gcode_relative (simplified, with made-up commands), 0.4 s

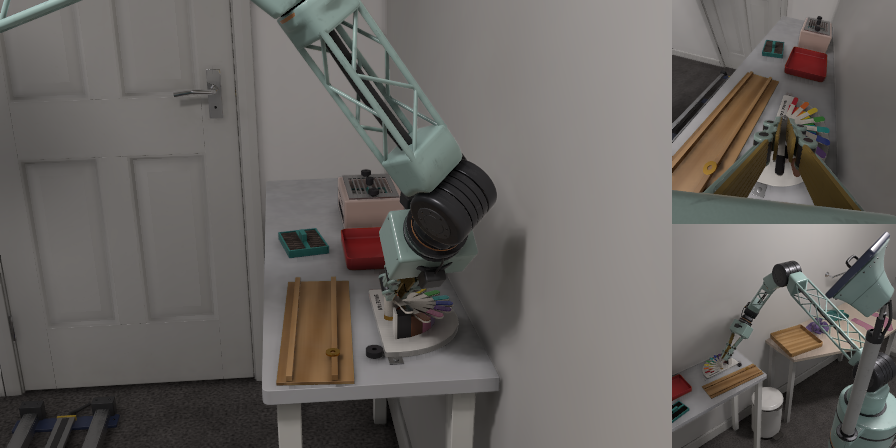R 906 188 88, -11 72 -69, 99 15 0, 10. Base. Camera 723 -995 649, 6 93 -35, 100 -8 -2

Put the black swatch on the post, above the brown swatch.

G91 G1 X1.2 Y-4.7 Z-5.1 A7.3 B1.4 C-0.3 S16.6
